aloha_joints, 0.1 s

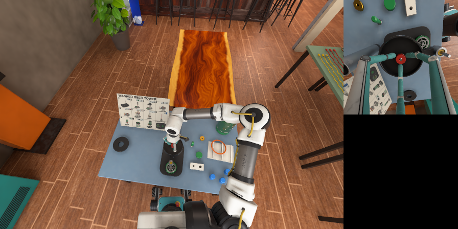R joints 123 22 -127 109 -70 59 122, 440 -18 186, 0 0 -100, -64 76 0, 34, tips 0 -24 199, 20 12 200, -21 11 199. Torso joints 303. Base. Camera 111 -7 1113, 53 -1 -85, -2 -100 0
[2.146, 0.390, -2.219, 1.895, -1.224, 1.038, 2.128, 0.20, 0.000, -0.024, 0.199, 0.020, 0.012, 0.200, -0.021, 0.011, 0.199, 0.303, 0.000, 0.000, 0.000]

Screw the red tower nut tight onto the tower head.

[2.090, 0.416, -2.149, 1.887, -1.274, 1.106, 1.569, 0.21, 0.000, -0.024, 0.199, 0.021, 0.012, 0.200, -0.021, 0.012, 0.199, 0.303, 0.000, 0.000, 0.000]
